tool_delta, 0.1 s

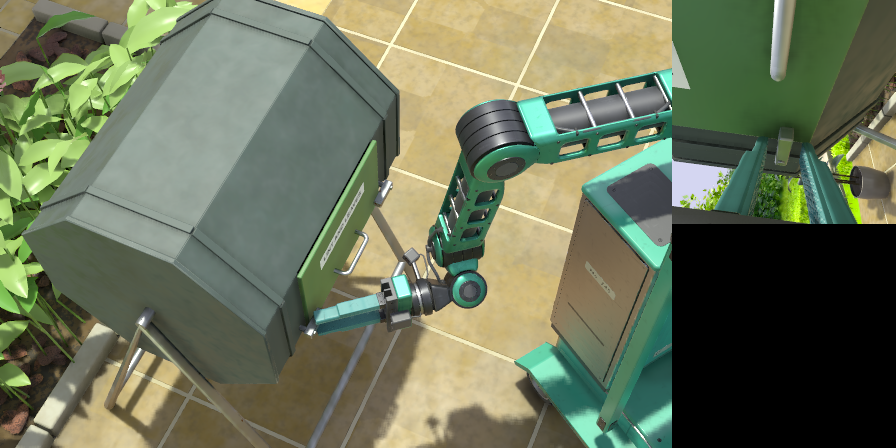R -121 1661 805, -97 0 -24, 0 100 -1, 36. Camera 1822, -5 85 52, 100 6 0

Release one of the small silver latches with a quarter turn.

R500500503500500500500
